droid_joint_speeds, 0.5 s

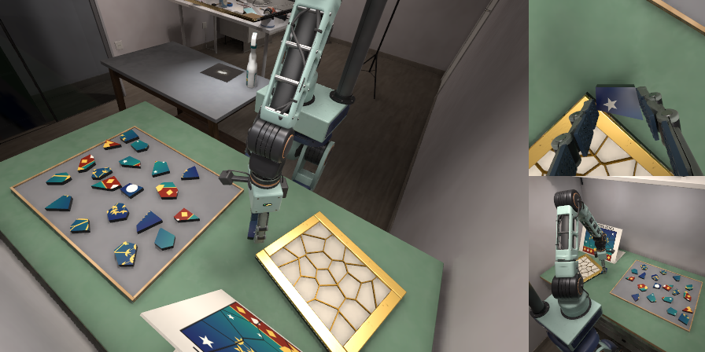R joints -32 37 -13 115 16 30 53, 437 159 80, 0 0 -100, -72 -70 0, 53. Torso joints 405. Base. Camera 754 327 628, -62 -33 -71, -56 82 11

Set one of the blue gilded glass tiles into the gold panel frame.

[-0.46, 0.20, -0.28, -0.24, 0.35, 0.15, 1.16, 0.65, 0.000, 0.000, 0.000, 0.000]
